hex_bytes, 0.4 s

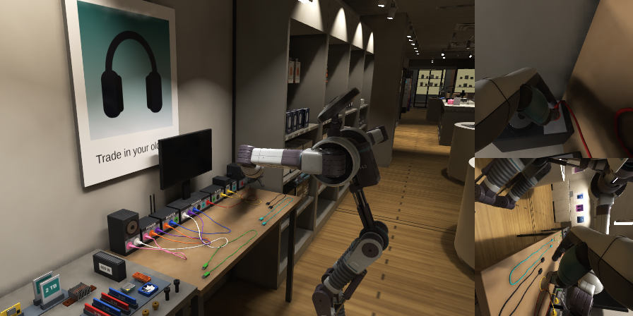R 422 697 2186, -74 66 -8, 0 -12 -99, 16, tips 21 33 153, 23 84 155, 9 54 92. L 78 775 2379, -62 65 44, -49 12 -87, 0, tips 19 -44 153, 24 -71 155, 9 -56 78. Base. Camera 835, 0 24 97, 100 -1 0

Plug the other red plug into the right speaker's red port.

800800800800800800DD58008008008008008008008008007DD7F5831800800800FF480279D7D48128627DA800800800800800800
